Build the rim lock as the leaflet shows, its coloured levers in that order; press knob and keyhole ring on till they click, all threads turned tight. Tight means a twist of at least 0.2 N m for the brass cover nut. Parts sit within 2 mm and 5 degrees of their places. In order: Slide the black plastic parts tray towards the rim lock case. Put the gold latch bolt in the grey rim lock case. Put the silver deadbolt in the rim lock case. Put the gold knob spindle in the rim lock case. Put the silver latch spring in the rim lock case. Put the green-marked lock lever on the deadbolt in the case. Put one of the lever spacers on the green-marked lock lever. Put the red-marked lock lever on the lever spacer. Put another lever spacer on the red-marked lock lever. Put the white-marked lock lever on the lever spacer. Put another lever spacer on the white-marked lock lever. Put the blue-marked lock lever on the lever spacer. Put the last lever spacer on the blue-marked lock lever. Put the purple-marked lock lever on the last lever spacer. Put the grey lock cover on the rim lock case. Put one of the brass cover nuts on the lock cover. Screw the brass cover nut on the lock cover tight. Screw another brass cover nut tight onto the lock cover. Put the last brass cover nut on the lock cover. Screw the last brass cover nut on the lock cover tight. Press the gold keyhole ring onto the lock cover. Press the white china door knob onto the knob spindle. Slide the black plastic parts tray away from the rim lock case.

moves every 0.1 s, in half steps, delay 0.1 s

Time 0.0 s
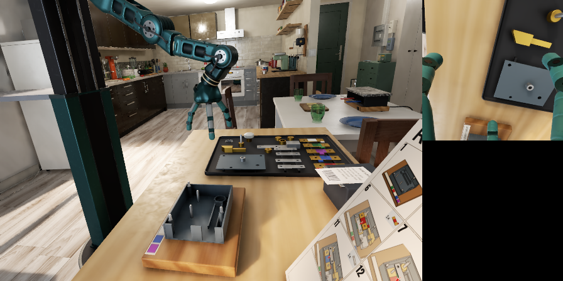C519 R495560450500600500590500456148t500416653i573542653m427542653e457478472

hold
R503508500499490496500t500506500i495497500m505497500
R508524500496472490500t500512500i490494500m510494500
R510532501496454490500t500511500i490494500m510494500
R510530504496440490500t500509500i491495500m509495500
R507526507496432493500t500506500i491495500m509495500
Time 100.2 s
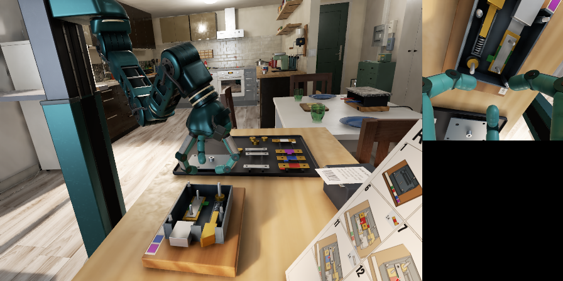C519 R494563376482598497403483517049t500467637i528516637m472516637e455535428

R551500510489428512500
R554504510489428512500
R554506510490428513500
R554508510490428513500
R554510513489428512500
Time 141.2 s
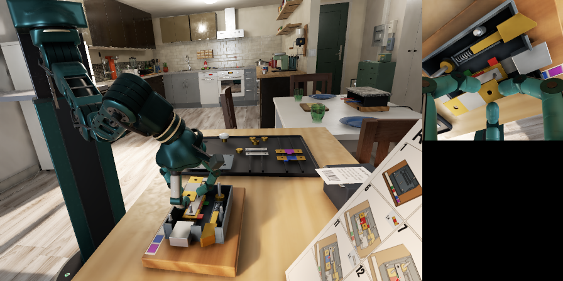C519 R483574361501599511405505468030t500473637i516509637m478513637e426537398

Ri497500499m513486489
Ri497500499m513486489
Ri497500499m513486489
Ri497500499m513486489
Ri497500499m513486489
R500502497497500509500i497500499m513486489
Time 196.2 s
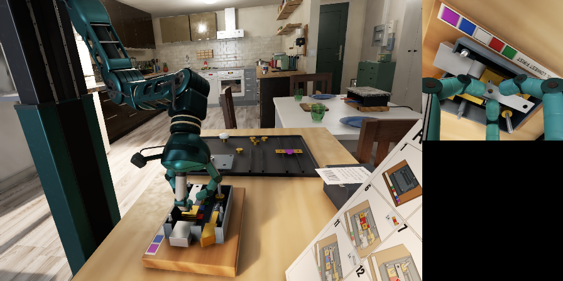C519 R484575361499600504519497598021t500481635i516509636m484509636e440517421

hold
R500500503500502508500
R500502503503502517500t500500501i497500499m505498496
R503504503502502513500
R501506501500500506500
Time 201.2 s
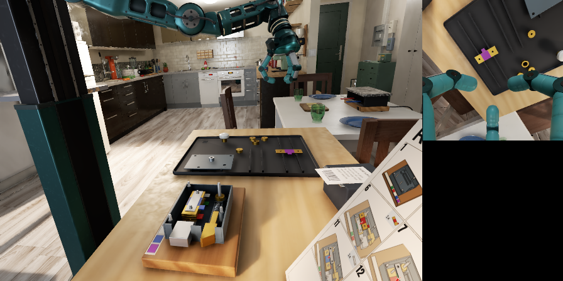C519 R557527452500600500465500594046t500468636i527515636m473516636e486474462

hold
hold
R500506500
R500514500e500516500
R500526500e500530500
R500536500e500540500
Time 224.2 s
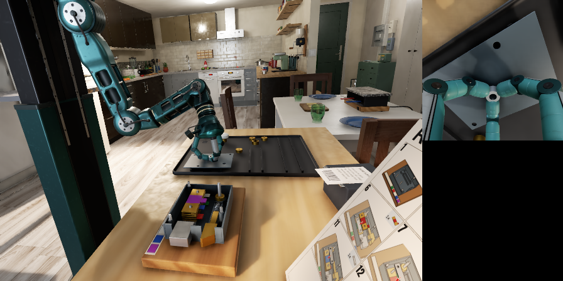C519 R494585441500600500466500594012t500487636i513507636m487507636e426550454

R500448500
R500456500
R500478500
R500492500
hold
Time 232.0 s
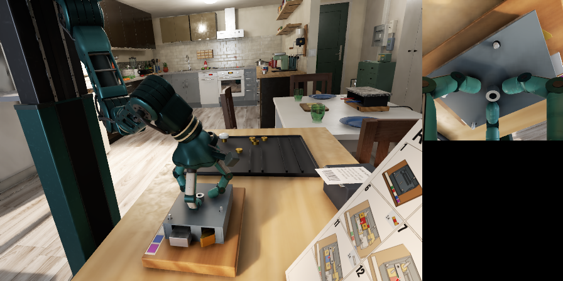C519 R489574363498600499405498468033t500473636i520512636m479512636e436534410

R500440500t500508497i493496496m506496496
R500456500t500501500i499500500m501499500
Rt500499501i503502502m498501502
hold
hold
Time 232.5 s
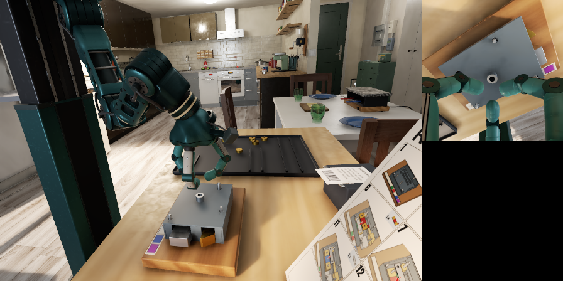C519 R489565363499600499405498468028t500477636i518511636m481511636e437532408

R513498529500494500500t500496500i504502500m496502500
R524496562500486500500m497502500
R534498591501480501500
R539500607501476501500
R543504617501474501500
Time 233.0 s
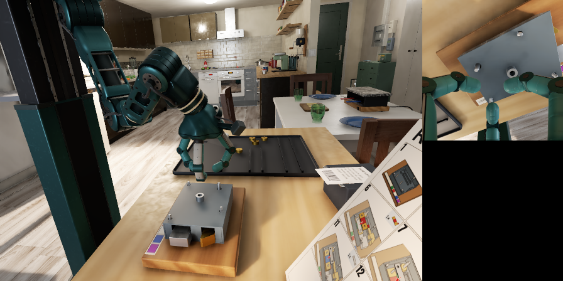C519 R495565378498600499409498458036t500473636i523513636m477513636e440536416

R542508618501474501500
R540512620503476500500
R539514621503476500500
R539516621503474500500
R539518618503474500500
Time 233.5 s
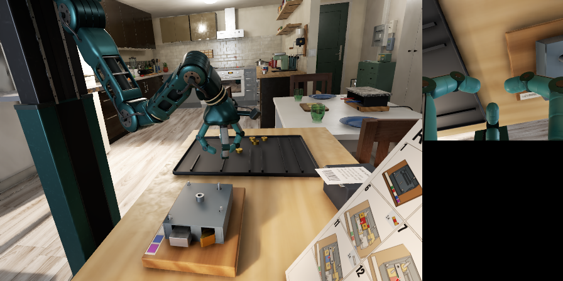C519 R505567409498600499422498438037t500473636i523513636m477513636e443540431

R537522620503476500500
R535522620501476499500
R533524618503476497500
R533526615503476497500
R527526604503478497500
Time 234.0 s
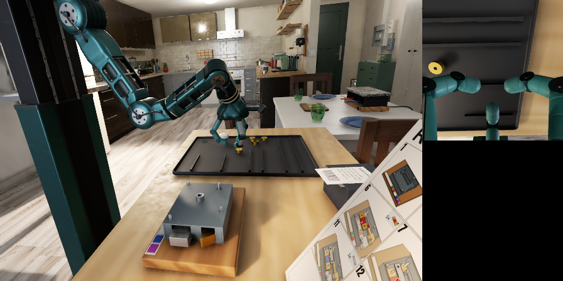C519 R515573441498600500438499421037t500473636i523513636m477513636e447541443

R524526590501480496500
R518526570500484497500
R512524554501488499500
R506514528501494499500
hold
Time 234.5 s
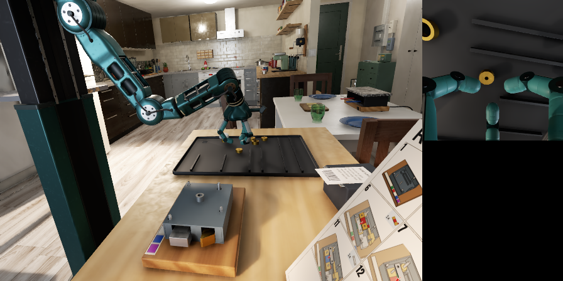C519 R520580461499600500451500413037t500473636i523513636m477513636e448541450

hold
hold
R500500500
R500504500
R500520500500498500500
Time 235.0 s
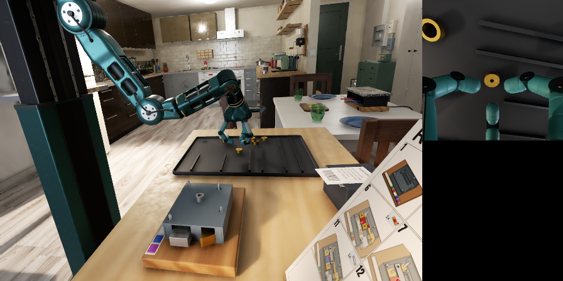C519 R520580462500600500451500413037t500473636i523513636m477513636e448541450

R501536499500496500500
R503538500
R500532500
R499522501
R500516500
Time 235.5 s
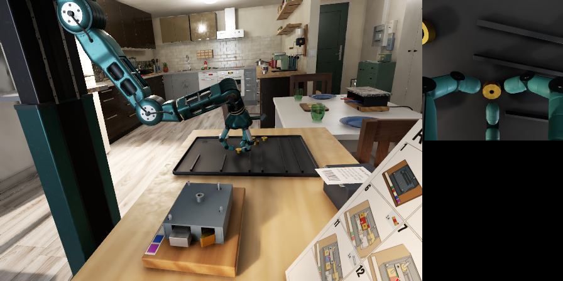C519 R521588462500600500452500412037t500473636i523513636m477513636e447541450

hold
hold
hold
Rt500506500i496498500m504498500
hold
Rt500505500i496498500m504498500
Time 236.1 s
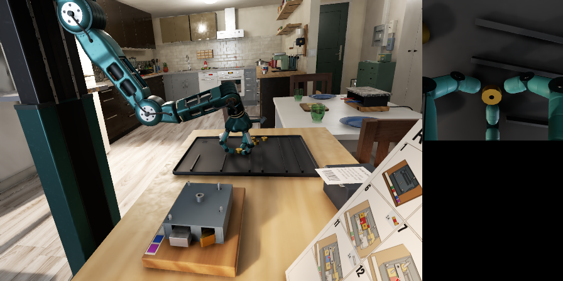C519 R521590462500600500452500412032t500476636i521512636m479512636e447541450

Rt500503500i496498500m504498500
Rt500503500i496498500m504498500
Rt500503500i496498500m504498500
Rt500499500i496498500m500500499
Rt500500499i498499499m502499499
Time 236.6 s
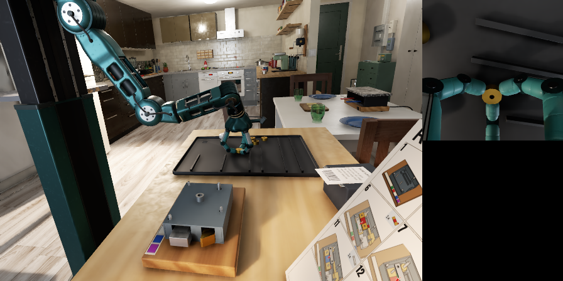C519 R521590462500600500452500412022t500480637i516509637m483510637e447541450

Rt500504497i494496495m507496495
Rt500507496i492495494m510494494
R500496500
R500490500
R500482500
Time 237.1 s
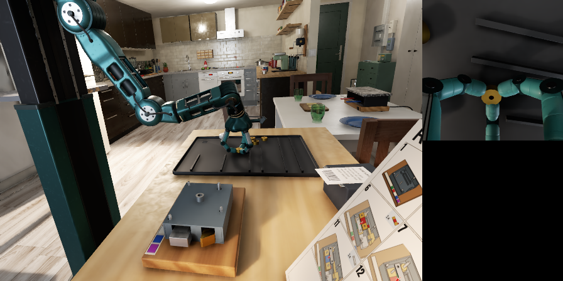C519 R521589462500600500452500412019t500481635i515508635m484509636e447541450

R500474500
R500464500
R500452500
R500458500
R500478500
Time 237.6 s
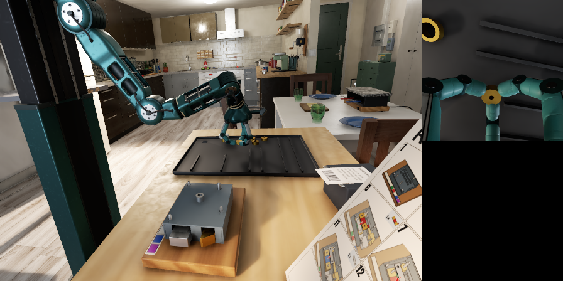C519 R521579462500600500452500412019t500481635i515508635m484509636e449540450

hold
hold
R491488472500506500500
R479478441501514499500
R466472411503520497500
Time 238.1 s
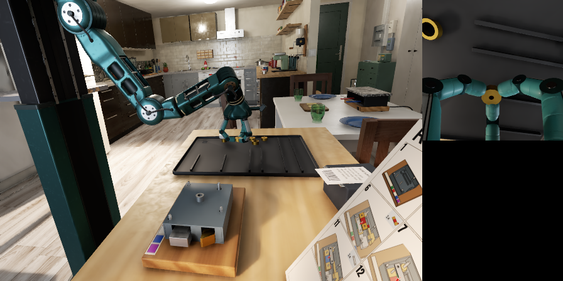C519 R519576456501600500448501414019t500481635i515508635m484509636e447541447

R459470396501524496500m508494495
R454470386500526497500m509494494
R453474385500526497500t500506496i491495494m510493493
R451476383500528497500t500507496i490494493m511492492
R450478382499526499500t500508496m512492492
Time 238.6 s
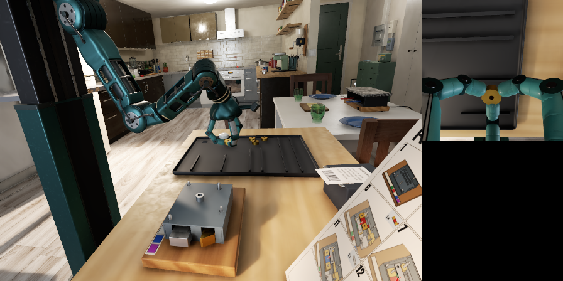C519 R507569426505600501430505429019t500482635i514508635m484509636e439544437

R447480382500526500500i490494493m512492492
R446480384500526500500m512492492
R443484386499524499500
R443490389499522499500
R446498401500518503500m512492492
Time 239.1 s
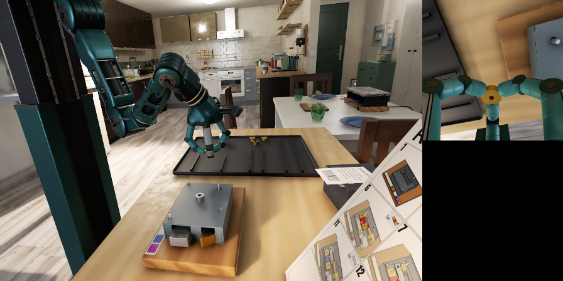C519 R492565395507600500416506447019t500482635i514508635m484509636e433543425

R450504416500514506500m512492492
R457514439502506510500m512492492
R465518458503500511500t500506496i492495494m510493493
R481514479t500505497i493496495m508493494
R493504493t500504497i494496496m508494495
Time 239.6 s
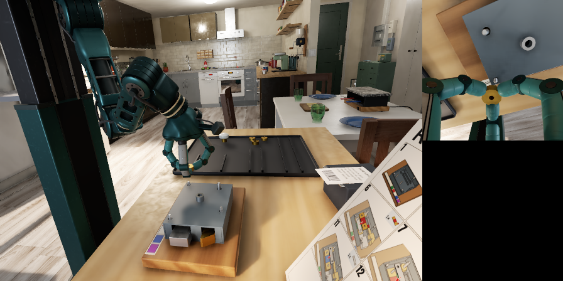C519 R481568381500600503413502451019t500482635i514508635m484509636e431541418

Rm508494495
Rt500505497m508494495
R501502501m508493495
R501514501m508493494
R500526500501498501500m508493494
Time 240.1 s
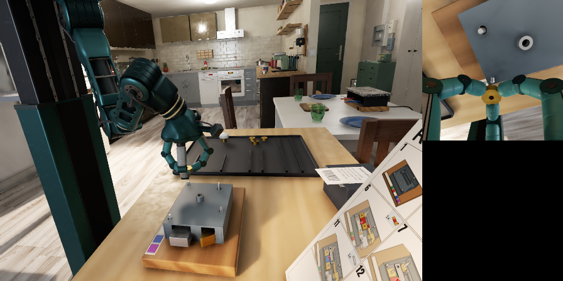C519 R481569381500600502413501451019t500481635i514508635m484509636e431541418

R500526500m508493494
R500520500m508493494
R499514501m508493494
R499510501m508493494
R500508500m508493494
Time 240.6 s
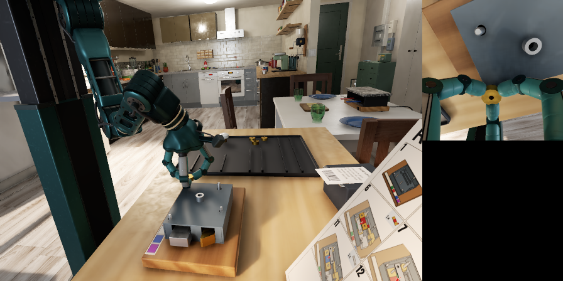C519 R481574381500600503413501451019t500481635i514508635m484509636e430542419

R500508500501508499500m508493494
R500504500500540500500m508493494
R499500501500576500500i493495496m508493494
R499502501499594499500t500506497i492495495m509492493
R500502503499598499500t500507496i491494494m511491492
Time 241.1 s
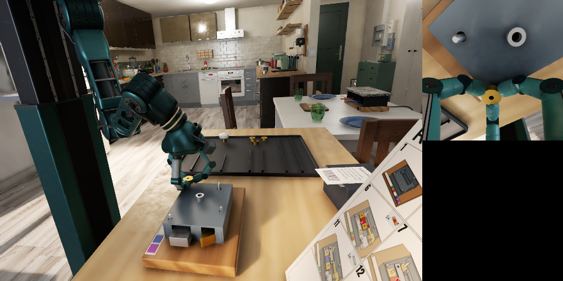C519 R481575380501600503400502494019t500481635i515508635m484509635e426545425

R500500503500598500500t500508495i490494493m511491491
R501500501500592500500m511491492
R501500501497558500500m511491492
R501500501497522500500t500507496m511491492
Rm511491492
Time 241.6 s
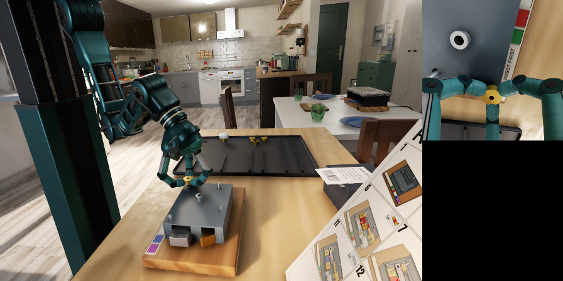C519 R481575381503600501416502554019t500482635i514508635m484509635e424548432

Rm511491492
Rt500505497i492495495m508493494
Rt500502499i497498499m503497498
Rt500499500i501500500m500500501
Rt500499500m499500500
R501502501500492500500t500498500i501501500m499501500
R503502500499458504500t500498499i502501499m498501499
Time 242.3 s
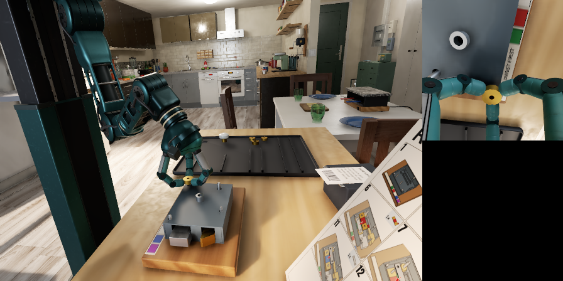C519 R481575381503600501415502553022t500480636i516509635m483510636e424548432

R503502500497424506500t500494500i505503500m495503500
R501500499499406504500t500492500i508505500m494504500
R500500500499400501500t500494501i507504501m495503501
R501498499500400500500i504502501
R501498501501408499500
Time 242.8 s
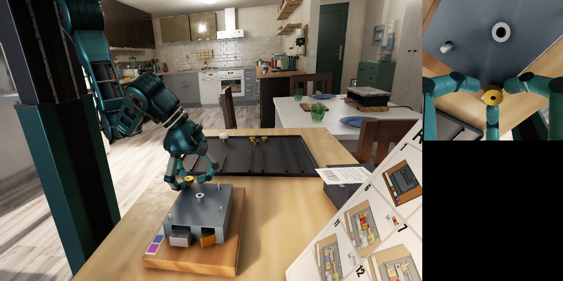C519 R481575381499600499402499482039t500472636i524514636m477513636e428544424

R510498515503442500500
R517500528
R505500521500498500500
R485500507500500500500
R473502502
